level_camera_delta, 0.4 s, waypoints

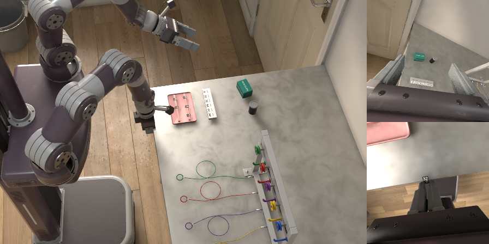R -119 1685 1008, 4 100 0, 17 0 -98, 9. L 45 1418 1222, 88 47 -6, 11 -33 -94, 94. Camera 1695, 1 85 53, 100 -1 0

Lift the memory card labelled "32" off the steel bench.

R499475501501500499498 L490518489477473537500
